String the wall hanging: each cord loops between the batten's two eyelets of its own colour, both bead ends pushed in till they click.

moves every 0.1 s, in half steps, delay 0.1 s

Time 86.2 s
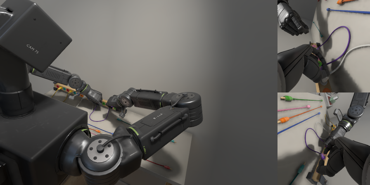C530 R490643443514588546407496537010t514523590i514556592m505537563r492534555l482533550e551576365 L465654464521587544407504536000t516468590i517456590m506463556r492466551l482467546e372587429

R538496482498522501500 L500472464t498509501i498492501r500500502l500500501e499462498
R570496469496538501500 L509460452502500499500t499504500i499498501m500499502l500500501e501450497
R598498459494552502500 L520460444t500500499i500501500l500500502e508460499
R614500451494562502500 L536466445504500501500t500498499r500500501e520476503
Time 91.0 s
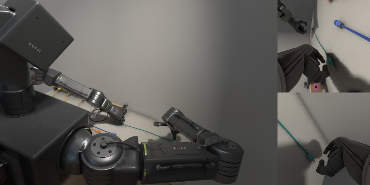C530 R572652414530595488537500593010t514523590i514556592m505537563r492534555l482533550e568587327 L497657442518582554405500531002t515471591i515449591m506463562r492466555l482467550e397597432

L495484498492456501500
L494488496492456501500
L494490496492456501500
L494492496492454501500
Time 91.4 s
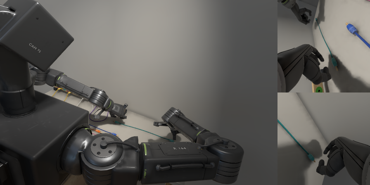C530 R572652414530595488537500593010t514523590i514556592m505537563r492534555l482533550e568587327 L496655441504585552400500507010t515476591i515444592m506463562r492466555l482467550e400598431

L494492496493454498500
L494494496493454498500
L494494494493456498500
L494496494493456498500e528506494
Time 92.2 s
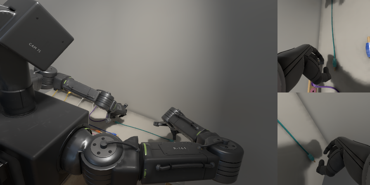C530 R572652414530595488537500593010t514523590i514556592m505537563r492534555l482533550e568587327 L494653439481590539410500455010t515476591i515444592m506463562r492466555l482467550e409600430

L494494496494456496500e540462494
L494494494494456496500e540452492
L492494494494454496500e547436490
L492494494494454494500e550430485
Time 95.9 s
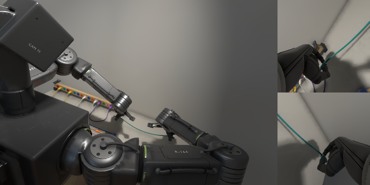C530 R565649407531594487539500592002t515528590i515548591m506537554r492535549l482534544e568587323 L496649434469595511467500406002t515472590i515452591m506463555r492465549l482466544e434573420

Rt500502500i500497499
Rt500502499m500500501
Rr500500501l500500501 Lt500497499i501504498
Rm500499502 L497498499
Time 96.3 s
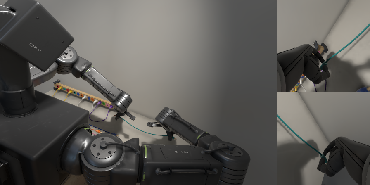C530 R565648407530594487539500592003t515528590i515548592m506538553r492535548l482535544e568586322 L496649434469595511467500406002t515472590i515452591m506462555r492465549l482466544e434572419

Rt501504499i501496498
hold
B500501500
B499508500
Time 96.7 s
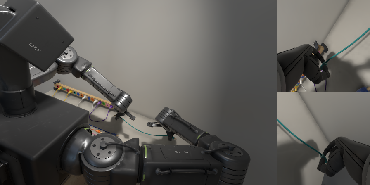C530 R565648407530594487539500592002t515528590i516547592m506537555r492535549l482535545e568586322 L496649434469595511467500406002t515472590i516452591m506462555r492465549l482466544e434572419

B497520500
B495534500
B493546500
B492555500
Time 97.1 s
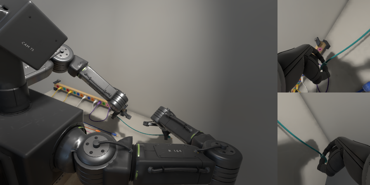C530 R558649408530594487539500592002t515528590i516547592m506537555r492535549l482535545e560586324 L489649436469594511467500406002t515472590i516452591m506462555r492465549l482466544e425572421

B492559501
R501500497 B492558501
B492553500
B493545500
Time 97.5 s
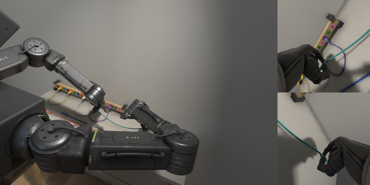C530 R532648415531594487539500592002t515528590i516547592m506537555r492535549l482535545e536586330 L463648442469595511467500406002t515472590i516452591m506462555r492465549l482466544e401572427

B495534500
R501500497 B497521500
hold
hold
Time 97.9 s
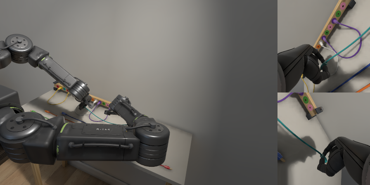C530 R516648418531594487539500592002t515528590i516547592m506537555r492535549l482535545e521586333 L447648445470595511467500406002t515472590i516452591m506462555r492465549l482466544e386572430

hold
hold
hold
hold
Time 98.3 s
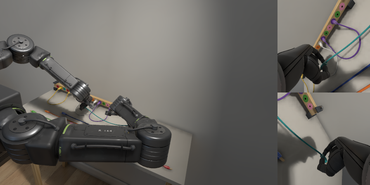C530 R517649418530594487539500592002t515528590i516547592m506537555r492535549l482535545e521586333 L449649445469594511467500406002t515472590i516452591m506462555r492465549l482466544e386572430

hold
hold
hold
hold
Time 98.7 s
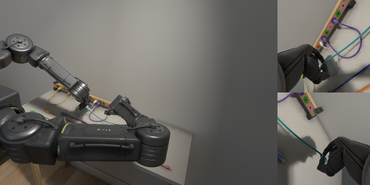C530 R517648418530594487539500592002t515528590i516547592m506537555r492535549l482535545e521586333 L448649445469595511467500406002t515472590i516452591m506462555r492465549l482466544e386572430

hold
hold
R468496511502488499500 L477496508500512500500e470498517
R435492525502476499500 L457494517499524498500e440500534
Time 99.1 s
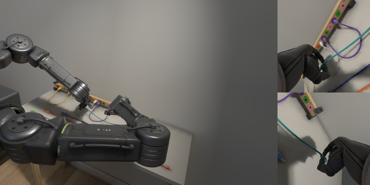C530 R517648418531594487539500592002t515528590i516547592m506537555r492535549l482535545e521586333 L448649445469595511467500406002t515472590i516452591m506462555r492465549l482466544e386572430

R398490540504462501500 L432490528499536498500
R374488551504454501500 L415488536499544496500
R361486558504448501500 L408488539499550496500t501497500
R358486559505444502500i501495498e483492578 L405488538497554497500t501496499i501505497
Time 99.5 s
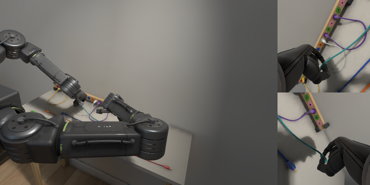C530 R503647424532594494522498598002t515528590i516547592m506537555r492535549l482535545e520586340 L439647450473595516451500413002t515472590i516452591m506462555r492465549l482466544e372570437

R355488558505444502500t500505498i501494497m500500499r499500499l500500499e477492585 L405486538497554497500t501495498m500500499r500499499l500500499
R355488558508444504500t500506498m500501498e474492583 L405488536497554497500t501494498i501506497
R355488558506444504500i501493496r500501498e469494585 L405488536497552497500t501493497i501507496m500500498
R355486558506444504500t501507497l500500499e462492590 L405486538497552499500t501493497r500499499l500499499e352510489
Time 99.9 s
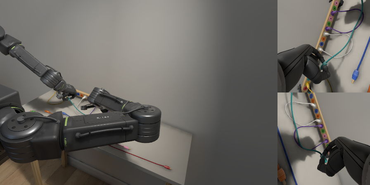C530 R479645435531595507490496599002t515528590i516547592m506537554r491535548l482535544e516585353 L423646457480596522426500433002t515472590i516452591m506462554r492464548l482466544e348567441

R355486558506444504500t501508497i501492495e454492591 L405488538496552499500e354526482
R356484560506446504500 L406486540496552499500e361532473
R356486560504446505500 L406488540496554499500e373530464
R358486559504444505500m500500499 L406488540497554499500e390530460
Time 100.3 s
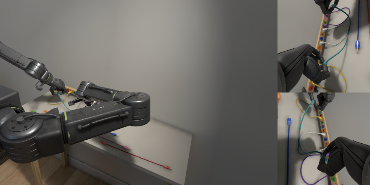C530 R454643445525595519459493591002t515528590i515547592m506538553r492536547l481535543e509583369 L408644463488596524409499458002t515472590i516452591m506462553r492464547l481465543e323570438

R358488559505444507500 L408486541497554499500e403538460
R363492563505442507500 L413488541497554499500e424542465
R381510576503440508500 L429498544497558499500e455544480
R407528590503438508500e408508575 L452508545497562499500e486540496
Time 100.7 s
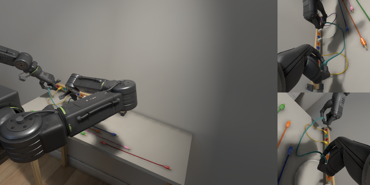C530 R430642455515595527432490573002t515528590i515547592m506538552r492536547l481535543e497581384 L392642470496597525401499488001t515472590i516453591m506462553r492463547l481465543e305576431

R449542601505444507500 L486520545497558499500
R487550600505452509500 L513530544497550499500
R510548583505462509500 L529534541497540499500
R517544560505470507500 L528534537500530500500
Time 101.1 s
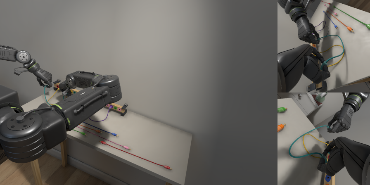C530 R417648471503595530412488546002t515528590i515547592m506538552r492536547l481535543e483587394 L387645479504597523402500520001t515472590i516453591m506462553r492463547l481465543e306582432

R514528533504482505500 L519522525
R507514514
hold
Rt500505498i501494496 Lt500496499i501505497
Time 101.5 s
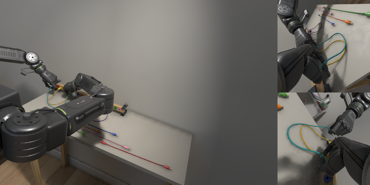C530 R419654480496595531407485534002t515528590i515547592m506538552r492536547l481535543e478600396 L391649484507597521406500533001t515472590i516453591m506462553r492463547l481465543e313587436

Rt501503499i501496498m500500501 Lt499498500i500504498
Rm500500502r500500501l501500501 Lm500500501r500501501l501501501
Rr500499501 Lt500497499m500500502
Rt500503499m500499502r500499502 Li501503498
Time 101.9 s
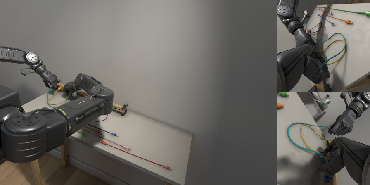C530 R419654480496595531407485534002t515528591i516547592m506538553r492536547l482535543e478601396 L391649484507597522406500533002t515472591i515453591m506462553r492464547l482465543e314587436

R504498494 L502498495
L504498494
hold
hold
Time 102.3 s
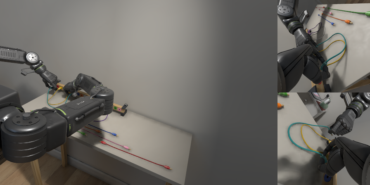C530 R420654479496595531407485534002t515527591i516547592m506537555r492535549l482535544e478601396 L391649484507597522406500533002t515472591i516452591m506462555r492465548l482466544e314587436

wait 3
R501498497
R504498501
R506500504501498502500
R506500506
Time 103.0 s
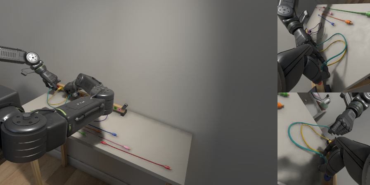C530 R420654480496595531407485534002t515527591i516547592m506537555r492535549l482535544e478601396 L391649484507597522406500533002t515472591i516452591m506462555r492465548l482466544e314587436

R505500507
R502496506
R504498505
hold
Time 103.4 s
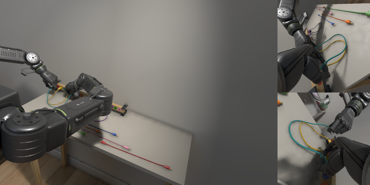C530 R421654481495595531407484533002t515527591i516547592m506537555r492535549l482535544e477602396 L391649484507597522406500533002t515472591i516452591m506462555r492465548l482466544e314587436

hold
hold
hold
hold
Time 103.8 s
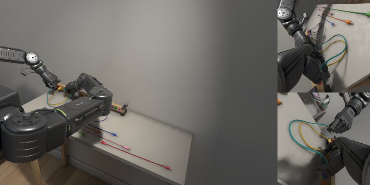C530 R421654482495595531407484533002t515527591i516547592m506537555r492535549l482535544e477602396 L391649484507597522406500533002t515472591i516452591m506462555r492465548l482466544e314587436

hold
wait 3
R503498501500502500500t501506497i501494496l500499501
R503498503t501510496i502491495
R504500505500504500500t501510495i502491494m500501499r499501499l500500499
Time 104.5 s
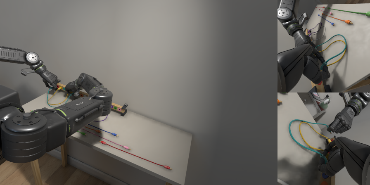C530 R421654482495595531407484533002t515527591i516547591m506537555r492535549l482534544e477602396 L391649484507597522406500533002t515472591i516452591m506462555r492465548l482466544e314587437

R504502505500504500500t501512495i501489493m500501498
R504502505500504500500t501514493i498488492r500501498
R504500505t501516492i498487491l500501499
R505500507t502517491i502484489
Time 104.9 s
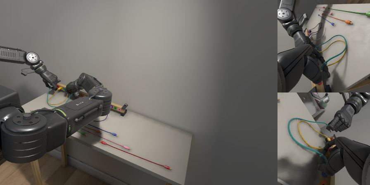C530 R422655483495595531408484535001t515528590i517546591m506538553r491536548l482534543e476602397 L391649483507597522406500533002t515472591i516452591m506462555r492465548l482466544e314587437

R507500508502502499500t503519490i504483487
R507502508t503520489i504482486 Lt501496498i500503499m500501501r500500501l500500501
hold
R504500505500502500500t503519489
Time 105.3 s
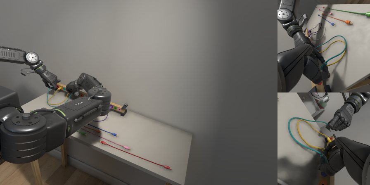C530 R422655483496595532408484536000t515529590i516546591m506538553r492536547l482535543e475603397 L391649483507597522406500533002t515472591i516452591m506463555r492465549l482466544e314587437

hold
hold
hold
hold
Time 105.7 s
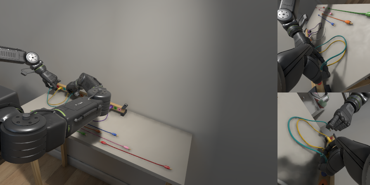C530 R422655484496595532408484536000t515529590i516546591m506538553r492536547l482535543e475603397 L391649483507597522406500533002t515472590i515452591m506463556r492464549l482466545e314587437

R502500499t502514493i503486490
R501500497t501505498i501495497
R501500496t500499500i500501500
Rt500499500i500501500
R500498494504502494500t500498500i500502500
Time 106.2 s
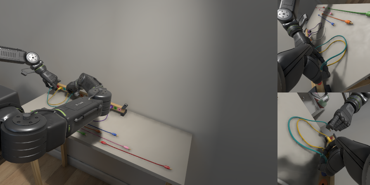C530 R422655483496595532408484536002t515528590i516547591m506538553r492536547l482535543e476603397 L391649484507597522406500533002t515472590i515452591m506463556r492464549l482466545e314587437

R497498491511502488500t500498500i500502500e510474499
R495498485517502481500t500498500i500503500
R490498478518502479500i499503500
R489498474519502476500i499503501
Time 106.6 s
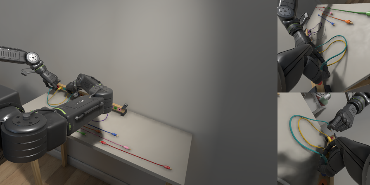C530 R422655483502593536408487537005t515525590i516549591m506538553r492536547l482535543e478599397 L392649484507597522406500533002t515472590i515452591m506463556r492464549l482466545e314587437

R489496474517502477500t499503500i499499501m500499509r500498508l501498507
R494498483511502483500t499505500i500496500
R499498490506500492500i501495500r500498507
Rt500504500i501495500
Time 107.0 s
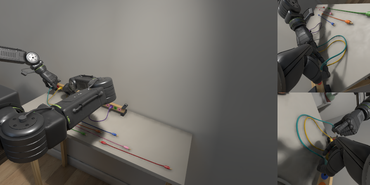C530 R421654480514588546407495537003t514527590i515549592m506536560r492534553l482533548e478589397 L391649484507597522406500533002t515472590i515452591m506463556r492464549l482466545e314587437

Rt500503500i500495500 L502498499500502500500
Rt500503500
R501498497t500503500i501495499
R503500501t500504500i501495498 L501498496500500500500
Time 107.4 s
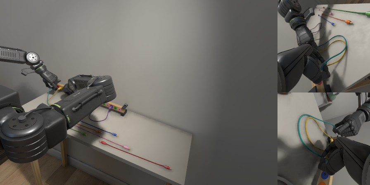C530 R421655480515587546407496537000t514531591i516544592m506537562r492534556l482533550e478588397 L391649484508597521406500534002t515472590i515452591m506463556r492464549l482466545e314587437

R505500507t500505500
R506500511t500503498
R509500514t501510494i502490493m500500498r500500498l500500499
R510500518t502515490i504485488m500500497l500500498
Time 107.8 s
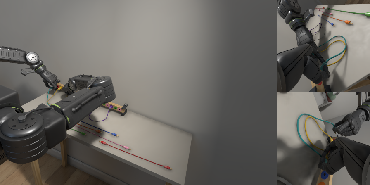C530 R421655480515588546407496536000t515532591i516543593m506537562r492534556l482533550e477589398 L391649483508597521406500534002t515472590i515452591m506463556r492464549l482466545e314587437

R513500519t502517489i504484487r500500497
R509500514i504484488m500500497l500500498 L503500501
Rr500500498l500500498
Rm500500497r500500498
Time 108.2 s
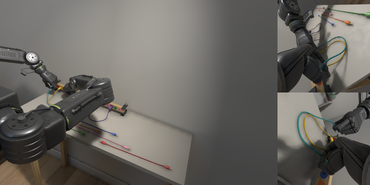C530 R421655482514588546407496536000t516532590i516543591m506537559r492534553l482533548e477591398 L391649483508597521406500534002t515472590i515452591m506463556r492464549l482466545e314587437

Rr500500498l501501498
Rm500500497r500500498
Rr500500498l500500498
R509498507t501515492i503487491l500500499
R504498499t500506497i501497496m500500502r500500501l500499501e500490500
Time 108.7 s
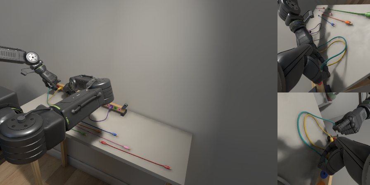C530 R421655482514588546407496536000t516532590i516542591m506537555r492533550l482534545e477591398 L391649483508597521406500534002t515472590i515452591m506463556r492464549l482466545e314587437

R502496493t499496501i499509500m499500507r499501504l500499505e502484499
R500492489t499491502i498513501m499500508e503478501
R503476480t498489502i498513501m500500505r500500504e513472493 L511500496501502502500
R511454466t499493500i498511501m500500502r500500502 L525504493504504505500
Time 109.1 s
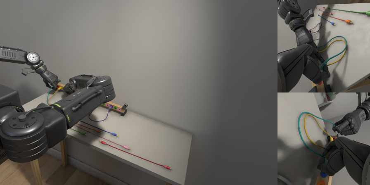C530 R422654481515587546407496537004t515527591i515551591m505537562r491534553l482533549e477588398 L392650484508597521406500534002t515472590i515452591m506463556r492464549l482466545e314587437

R523442451t500498499i499505500r500500502l500500501 L544510497507506508500
R534446439i500499500 L554518504510506511500
R537460438t500501500 L555522510510506511500
R532472442 L545520514510506509500e559502517
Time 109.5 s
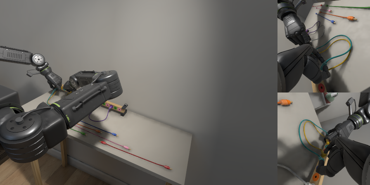C530 R425646474515587547407496537012t515523590i514557591m505537562r491534555l482533550e484580394 L398652485504597525407494537002t515472590i515452591m506463556r492464549l482466545e320587439

R524484455 L532514512t500496498i501504498e545502512
Lt499497499m500499499r500500499
L506502500503502501500
R500498494 L501500497
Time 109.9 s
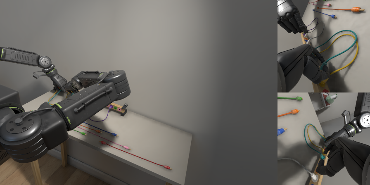C530 R429643467515587546407496537010t514523590i514556591m505537562r491534555l482533550e490576389 L403654487501596528408490538002t515472590i516452591m506463555r492465549l482466545e327587441

hold
hold
hold
hold
L500498500498500501500
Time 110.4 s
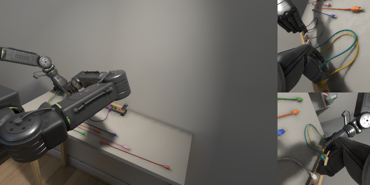C530 R429643467515587546407496537010t514523590i514556591m505537562r491534555l482533550e491576388 L404654487501596528409490539002t514472591i516452591m506462555r492465549l482466545e328587441

hold
L501498502
L503498503
L504498505
